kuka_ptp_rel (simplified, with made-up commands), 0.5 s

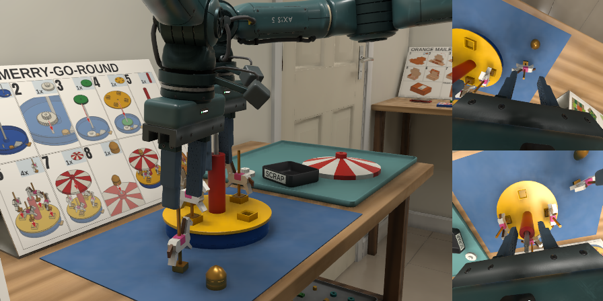R joints 84 4 -90 69 -95 88 -115, 503 33 116, -1 0 -100, 0 100 0, 43. L joints 104 44 -117 112 88 -69 75, 438 184 113, 9 1 -100, -14 99 0, 42. Torso joints 399. Base. Camera 56 610 293, 58 -79 -22, -81 -59 -1

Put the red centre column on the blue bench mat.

R: PTP_REL {A1 0.03, A2 -0.01, A3 0.00, A4 0.10, A5 0.03, A6 0.02, A7 0.12}
R: GRIP(0.1)
L: PTP_REL {A1 1.15, A2 4.06, A3 -3.79, A4 9.70, A5 -12.93, A6 3.95, A7 1.94}
